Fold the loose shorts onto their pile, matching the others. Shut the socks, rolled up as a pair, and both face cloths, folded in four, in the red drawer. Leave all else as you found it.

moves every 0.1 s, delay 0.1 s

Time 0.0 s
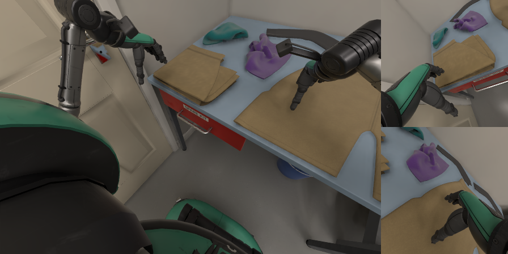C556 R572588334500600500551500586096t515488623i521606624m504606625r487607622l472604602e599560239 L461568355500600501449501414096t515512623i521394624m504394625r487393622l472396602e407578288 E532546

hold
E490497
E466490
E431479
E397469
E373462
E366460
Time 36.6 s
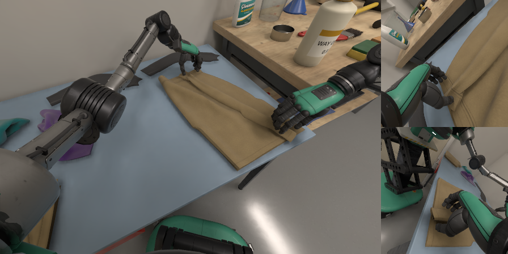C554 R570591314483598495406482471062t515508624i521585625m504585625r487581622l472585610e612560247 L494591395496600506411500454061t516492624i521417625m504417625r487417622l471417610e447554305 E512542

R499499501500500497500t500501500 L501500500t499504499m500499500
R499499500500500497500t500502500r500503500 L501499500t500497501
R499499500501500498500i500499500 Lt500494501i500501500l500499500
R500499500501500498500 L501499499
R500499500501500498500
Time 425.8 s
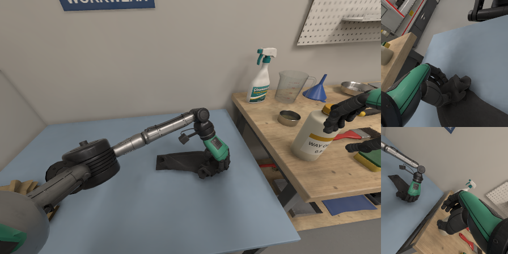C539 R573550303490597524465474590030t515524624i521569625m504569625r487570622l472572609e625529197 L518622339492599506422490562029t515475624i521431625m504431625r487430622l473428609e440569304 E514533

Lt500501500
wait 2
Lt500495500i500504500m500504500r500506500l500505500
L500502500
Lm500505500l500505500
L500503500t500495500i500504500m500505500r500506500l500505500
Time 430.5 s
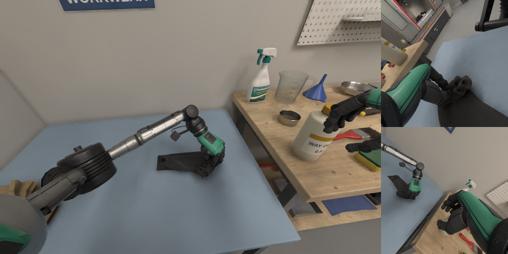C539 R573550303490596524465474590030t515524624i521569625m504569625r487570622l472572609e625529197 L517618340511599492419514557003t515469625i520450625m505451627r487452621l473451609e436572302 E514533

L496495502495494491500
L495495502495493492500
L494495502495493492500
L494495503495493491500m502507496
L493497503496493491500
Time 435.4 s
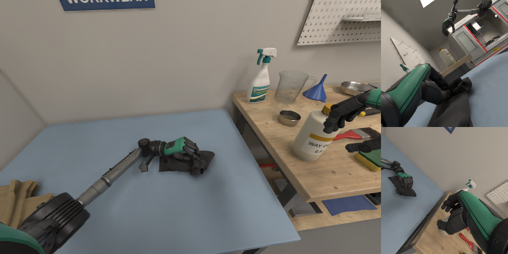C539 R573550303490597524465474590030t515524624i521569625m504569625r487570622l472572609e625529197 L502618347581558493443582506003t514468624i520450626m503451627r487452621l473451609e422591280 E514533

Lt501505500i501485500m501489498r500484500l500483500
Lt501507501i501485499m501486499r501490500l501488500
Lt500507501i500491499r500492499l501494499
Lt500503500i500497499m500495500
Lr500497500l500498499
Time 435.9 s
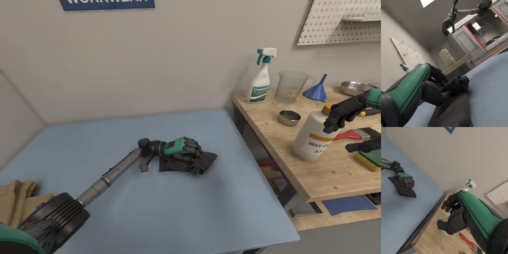C539 R573550303490597524465474590030t515524624i521569625m504569625r487570622l472572609e625529197 L502618347581558493443582506025t515473624i521433625m504433625r487435621l472433610e422591280 E514533

Li500501500
hold
hold
L494499500500500504500t500503500i500497500m500497500r500496500l500496500
L488497501501500508500t500509500i500491500m500491500r500491500l500491500
L485493501502500513500t500514500i500486500m500486500r500486500l500486500
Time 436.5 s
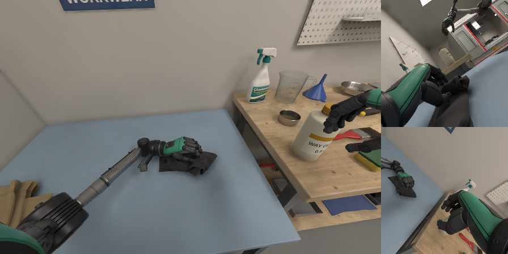C539 R573550303490597524465474590030t515524624i521569625m504569625r487570622l472572609e625529197 L500618347578562493439579506031t515476624i521430625m504430625r487430622l472427609e419590280 E514533

L487489500502500516500t500517500i500483500m500483500r500483500l500483500e474482503
L492486500501500518500t500515500i500485500m500485500r500485500l500487499
L496485500502500519500
L500486500502500519500l500498499
L503486500502500519500
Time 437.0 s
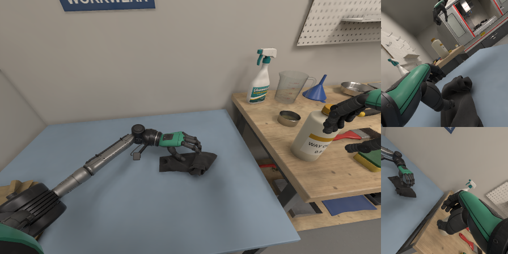C539 R573550303490597524465474590030t515524624i521569625m504569625r487570622l472572609e625529197 L496613347556583495418556508070t515495624i521411625m504411625r487410622l473412610e409581283 E514533

L505487500502500519500
L506488499502500520500
L506489499502500520500
L507490499502500519500
L507492499502501519500
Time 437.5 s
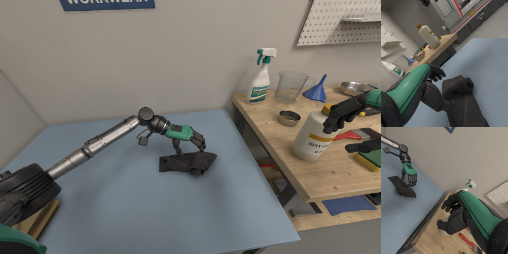C539 R573550303490597524465474590030t515524624i521569625m504569625r487570622l472572609e625529197 L498608347523597498403523509070t515496624i521411625m504411625r487410622l473412610e408572290 E514533

L508493499502500519500
L508494499502500519500
L509494499502500519500e518484520
L509495499502500520500
L510495500502500520500
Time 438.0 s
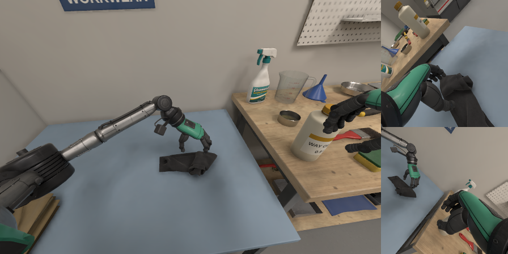C539 R573550303490597524465474590030t515524624i521569625m504569625r487570622l472572609e625529197 L500605347492600501401492509070t515496624i521411625m504411625r487410622l473412610e416565299 E514533

L511496499502500519500
L512497499502501519500
L512499499503501519500
L511499499503500518500
L507499499502500512500
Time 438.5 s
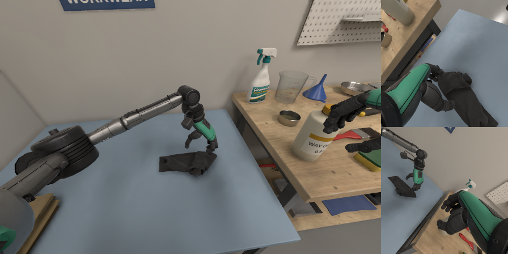C539 R573550303490597524465474590030t515524624i521569625m504569625r487570622l472572609e625529197 L504604347460592504409460508070t515496624i521411625m504411625r487410622l473412610e431560307 E514533

hold
hold
hold
L499505497500503500500t500493500i500506500m500505500r500504500l499502500
L499511494500507500500l499502500
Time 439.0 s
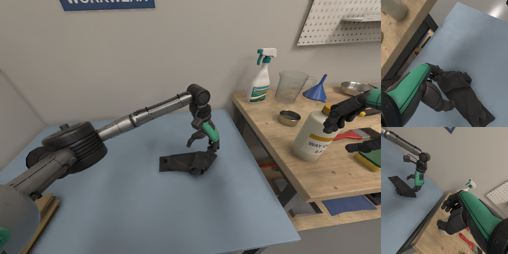C539 R573550303490597524465474590030t515524624i521569625m504569625r487570622l472572609e625529197 L505604346456590505411456509069t515495624i521411625m504411625r487411622l473413610e434559308 E514533

L498515493500509500500i500506500m500505500r500504500l499501499
L498515494500509500500t500498500i500501500m500500501r500505500l499499499
L499515495499509500500t500493500i500504500m500501500l499498498
L499516496499509499500t500499500i500502500m500502500r500502500l499494498
L500515497500506499500t500495500i500504500r500501500l500498498
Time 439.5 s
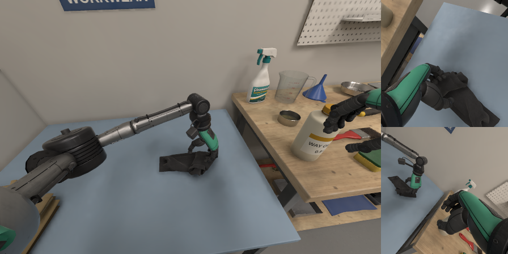C539 R573550303490597524465474590030t515524624i521569625m504569625r487570622l472572609e625529197 L504613344458590512413457525054t515486624i521419625m504416625r488417622l472414610e433562306 E514533

L499516499500504500500t500503500i500499500m500502500
L500515499t500502500i500499500l500502500
L500515500
L500509500
L500504500
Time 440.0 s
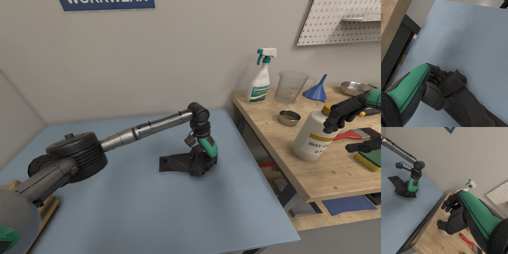C539 R573550303490597524465474590030t515524624i521569625m504569625r487570622l472572609e625529197 L504619344458590513414456527054t515488624i521420625m504419625r488418622l473416609e433565305 E514533

hold
hold
L499504500t500495500i500504500m500504500r500504500l500504500
L499505500i500505500r500505500
L498505500501499501500t500495500m500504500r500505500l500504500
L498505500t500496501i500504501m500504501r500505500l500504500
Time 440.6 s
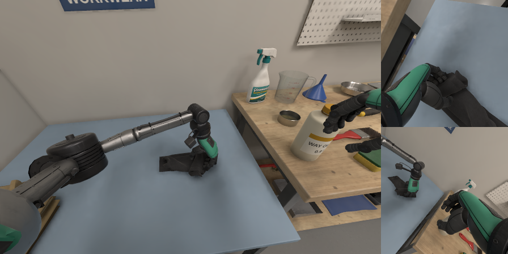C539 R573550303490596524465474590030t515524624i521569625m504569625r487570622l472572609e625529197 L505620344459590513414457526044t515483624i521425625m504424624r488423622l473420609e433565305 E514533

Lt500496500i500503501m500504501r500505500l500504500
L498504501t500496500i500503501m500504501r500505500l500504500
L498504501t500495499i500504500m500504500r500505500l500504500
L498505500t500496500i500504500m500504500r500505500l500504500
Lt500496500i500504500m500504500r500505500l500505500
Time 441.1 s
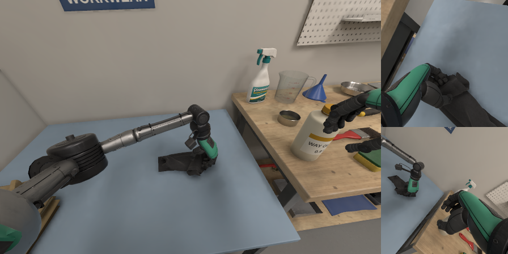C539 R573550303490596524465474590030t515524624i521569625m504569625r487570622l472572609e625529197 L504621344458590513414456526030t515477624i521434625m504432624r488431622l473426609e433565305 E514533

L498504500t500497501i500503501m500503501r500505500l500505500
Lt500496500i500503501m500503501r500505500l500505500
L498504500t500495500i500503501m500503501r500505500l500505500
Lt500494500i500504501m500504501r500505500l500505500
L498504500t500495500i500504500m500504501r500505500l500505500
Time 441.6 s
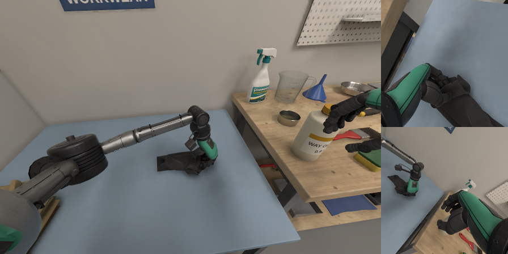C539 R573550303490596524465474590030t515524624i521569625m504569625r487570622l472572609e625529197 L504621344458590513414456526017t515472625i521442625m504439625r488439622l473433609e433566305 E514533

L498504501t500495500i500505500m500504501r500505500l500505500
Lt500494499i500505500m500504500r500505500l500505500
L499504500t500493499i500504500m500504500r500505500l500505500
L499504500t500492499i500505499m500504500r500505500l500505500
Lt500497499i500505499m500504500r500505500l500505500
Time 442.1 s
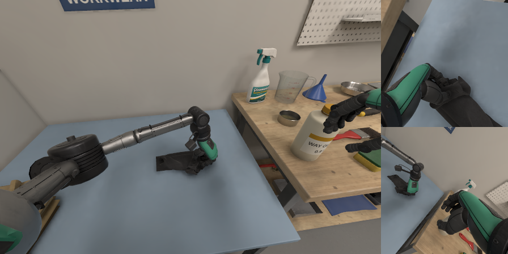C539 R573550303490596524465474590030t515524624i521569625m504569625r487570622l472572609e625529197 L505622344458590513414456526008t515471626i521449625m504447625r488447622l473442609e433566305 E514533

Lm500504500r500505500l500505500
L498503500i500504499m500504500r500505500l500505500
Lm500504500l500506500
Lt500493499i500499500m499500500l500506500
Lt500488498i500502500
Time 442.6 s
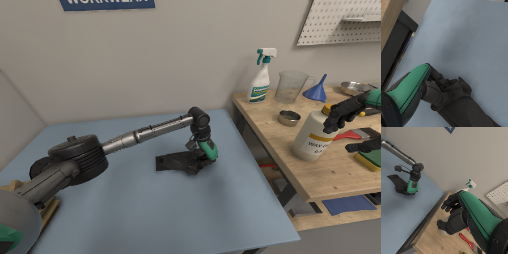C539 R573550303490596524465474590030t515524624i521569625m504569625r487570622l472572609e625529197 L504622344458590513414456526008t516474625i521451625m504451625r487452622l472449610e433566305 E514533

Lt500483496i499504499m500501499
Lt501481495i499506498m501502499
Lm501503499
hold
L499501501499500498500i500506498
L499497501497500492500
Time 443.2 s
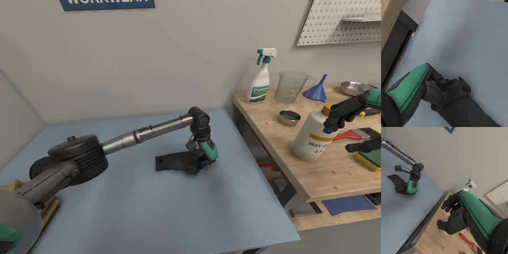C539 R573550303490596524465474590030t515524624i521569625m504569625r487570622l472572609e625529197 L504622344458590513414456526006t516471625i521451625m504450625r487452622l473451609e433566305 E514533

L498494501495499487500
L498493500495499485500t500482495i499507497
L499493500495499485500m500504498
L499494500495499485500
L499494501495498484500e484503493
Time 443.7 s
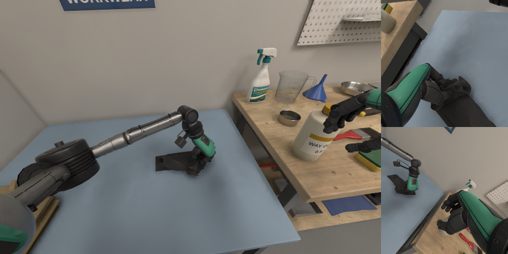C539 R573550303490597524465474590030t515524624i521569625m504569625r487570622l472572609e625529197 L505620343479597506406478527006t516470625i521450626m504450625r487452622l473451609e426569301 E514533

L498495501495498484500
L498495502496498484500
L498496501496498485500
L498496501496498485500
L498496501496498485500
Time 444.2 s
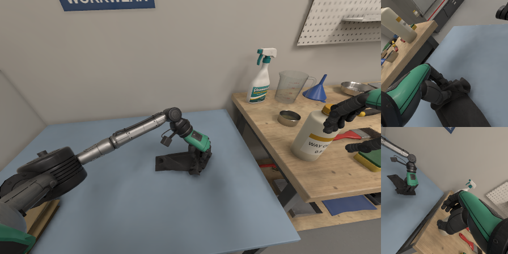C539 R573550303490597524465474590030t515524624i521569625m504569625r487570622l472572609e625529197 L505617344505600499403505525005t516469625i522449626m504450625r487452622l473451609e419572297 E514533

L498498501496498485500
L497499501496498485500m500504498
L497500501496498484500
L496500501496498484500
L496500501496497485500
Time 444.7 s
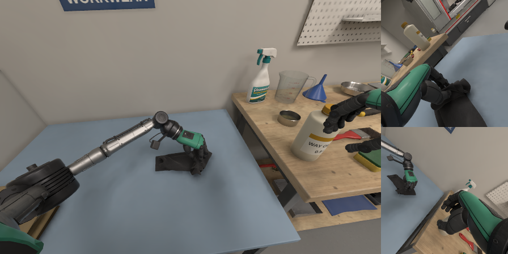C539 R573550303490597524465474590030t515524624i521569625m504569625r487570622l472572609e625529197 L505616344531595493408532521005t516469625i522449626m504449626r487452622l473451609e415577291 E514533

L495501501497497485500
L495501501497497485500
L494501501497498484500
L493501502497498484500
L493502502497497485500
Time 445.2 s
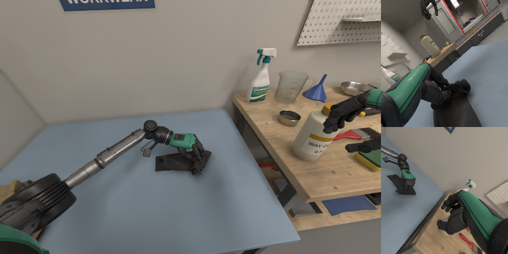C539 R573550303490597524465474590030t515524624i521569625m504569625r487570622l472572609e625529197 L503616345556583490419556514005t515469625i522449626m504449626r487452622l473451609e415583285 E514533

L494503501497497485500
L493505501497497485500e505511491
L492507501497497484500e506511492
L492508501498497484500e509511492
L493508501498497487500
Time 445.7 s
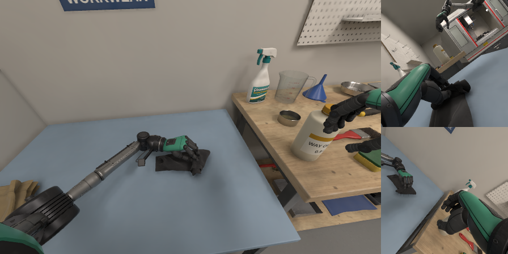C539 R573550303490597524465474590030t515524624i521569625m504569625r487570622l472572609e625529197 L500618345576564490436577508005t515469625i522449626m504449626r487452622l473451609e417589281 E514533

hold
hold
hold
hold
hold
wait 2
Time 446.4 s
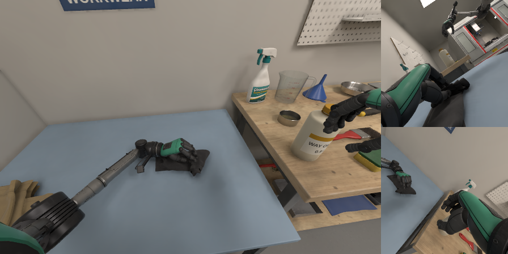C539 R573550303490597524465474590030t515524624i521569625m504569625r487570622l472572609e625529197 L499619346581558491443582505005t515468625i522449626m504449626r487452622l473451609e419590280 E514533

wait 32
Lt501487497i499506498m501502499r500498500l499497500
Lt500495499i499496500m500494500r500492500l498489501
Lt500503499i499489499m500487499r500487500l499483501
Lt500505499i500486499m500487499r500485500l501483500
Lt500506500i500487499m500488499l501490499
Li500493500m500495500r500493500l501495499
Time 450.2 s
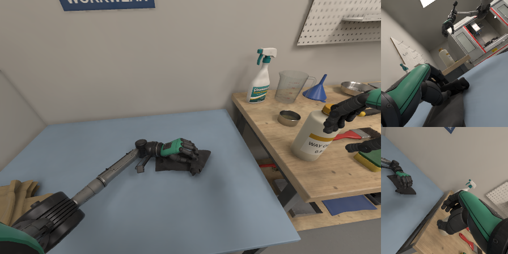C539 R573550303490597524465474590030t515524624i521569625m504569625r487570622l472572609e625529197 L499619346581558491443582505022t515472624i521435625m504435625r487436622l472433610e419590280 E514533

Lt500501500i500499500m500499500
hold
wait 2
L494499500501499503500t500503500i500497500m500497500r500497500l500497500
L488497500502499508500t500509500i500491500m500491500r500491500l500491500
L484493501502499513500t500514500i500486500m500486500r500486500l500488500
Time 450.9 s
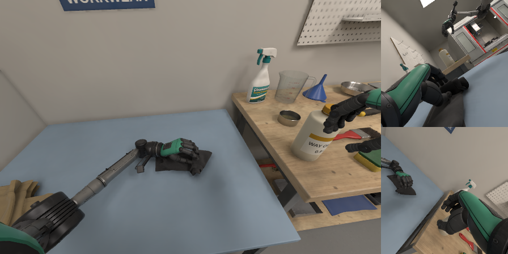C539 R573550303490597524465474590030t515524624i521569625m504569625r487570622l472572609e625529197 L497619346580560492440580506027t515474624i521432625m504432625r487432622l473430609e416589279 E514533

L486490501502500516500t500515500i500485500m500485500r500485500l500487500
L491488501502500518500t500511500l500492500
L495487500502500519500l500495500
L499486500502500519500l500497500
L502486499502500519500
